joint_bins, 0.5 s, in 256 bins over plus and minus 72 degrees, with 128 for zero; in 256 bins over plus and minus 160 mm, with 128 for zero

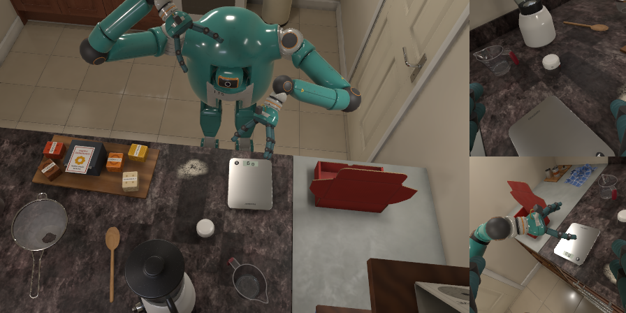R joints 102 75 -10 129 -69 86 -23, 301 -100 441, 54 65 -53, 58 -75 -33, 126, tips 0 -75 146, 12 74 147, -12 74 147. L joints 74 59 -35 131 52 -75 123, 509 74 222, 73 -44 -52, -63 -73 -26, 126, tips 0 75 145, 12 -74 147, -12 -74 147. Torso joints 467. Base. Camera 1237 -23 1317, -53 3 -85, -1 100 4

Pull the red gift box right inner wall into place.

128 128 128 128 128 128 128 255 128 128 128 128 128 128 128 128 128 143 127 116 127 156 104 166 255 128 128 128 128 128 128 128 128 128 128 128 128 128
